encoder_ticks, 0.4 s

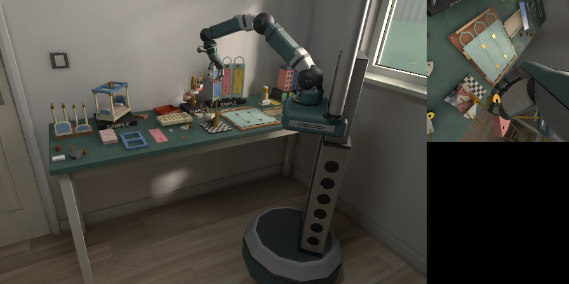R joints 20 45 65 95 113, 573 -161 1061, 7 57 -82, -75 -51 -41, 17, tips 14 31 124, 21 61 125, 4 64 125. Torso joints 672. Base. Camera 67 1392 1479, 27 -85 -45, -95 -32 3
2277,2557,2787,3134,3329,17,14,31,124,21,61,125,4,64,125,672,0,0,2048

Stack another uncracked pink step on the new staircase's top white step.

2220,2566,2824,3190,3544,2,15,52,116,20,48,120,5,56,122,672,0,0,2048
